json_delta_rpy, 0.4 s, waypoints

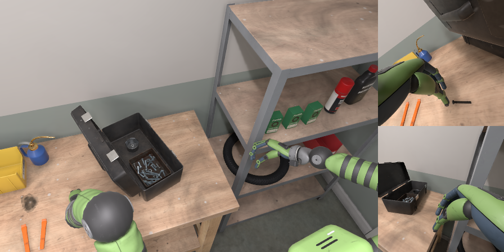R 491 -296 1139, 17 48 -86, 96 10 25, 21, tips 15 23 147, 23 59 143, 6 59 143. L 612 388 967, 10 2 -99, -97 -20 -10, 22, tips 15 -22 147, 23 -59 144, 6 -59 143. Camera 21 234 2094, 58 -28 -76, -36 -93 6

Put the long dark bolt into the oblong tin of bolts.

{"right": {"position": {"x": -53.2, "y": -77.9, "z": 19.4}, "rotation": {"roll": 0.3, "pitch": 0.5, "yaw": -0.1}, "thumb": {"thumb_x": -0.1, "thumb_y": 0.2, "thumb_z": 0.0}, "index": {"index_x": 0.0, "index_y": 0.2, "index_z": 0.1}, "middle": {"middle_x": 0.0, "middle_y": 0.1, "middle_z": 0.0}}, "left": {"position": {"x": 0.2, "y": -0.5, "z": -0.5}, "rotation": {"roll": 0.4, "pitch": -0.1, "yaw": -0.1}, "grip": 0.18, "thumb": {"thumb_x": 0.1, "thumb_y": -0.2, "thumb_z": 0.0}, "index": {"index_x": 0.0, "index_y": 0.1, "index_z": 0.0}, "middle": {"middle_x": 0.0, "middle_y": -0.2, "middle_z": 0.1}}}
